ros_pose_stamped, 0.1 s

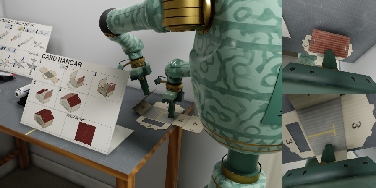R 387 93 833, 0 1 -100, 71 -71 -1, 0. L 474 181 910, -26 -25 -93, 70 -71 0, 0. Base. Camera -691 570 1460, 87 -27 -41, -28 -96 3
right_pose: {position: {x: 0.3871, y: 0.0931, z: 0.8333}, orientation: {x: -0.924, y: -0.382, z: 0.000, w: 0.004}}
right_gripper: {position: 0.0000}
left_pose: {position: {x: 0.4742, y: 0.1809, z: 0.9105}, orientation: {x: 0.909, y: 0.374, z: -0.168, w: 0.068}}
left_gripper: {position: 0.0000}
base: {forward: 0.0000, left: 0.0000, turn_left: 0.000}

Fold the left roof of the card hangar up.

right_pose: {position: {x: 0.3872, y: 0.0929, z: 0.8289}, orientation: {x: -0.925, y: -0.381, z: 0.000, w: 0.005}}
left_pose: {position: {x: 0.4649, y: 0.1721, z: 0.9286}, orientation: {x: 0.912, y: 0.375, z: -0.154, w: 0.062}}
base: {forward: 0.0000, left: 0.0001, turn_left: 0.000}
